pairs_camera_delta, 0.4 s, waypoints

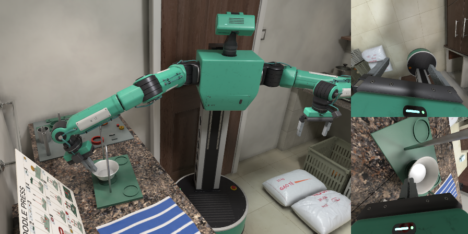R -345 219 1134, 44 77 46, 90 -42 -14, 3. L 619 73 1227, -3 88 48, -100 0 -8, 110. Base. Camera 814, 3 -88 -47

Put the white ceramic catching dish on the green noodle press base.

R: position x=+2 y=+3 z=+2 rotation rx=+0.0 ry=+0.1 rz=-0.1 grip=-3 | L: position x=+0 y=+0 z=+0 rotation rx=-0.1 ry=+0.0 rz=+0.0 | base forward=+0 left=+0 turn_left=+0.0
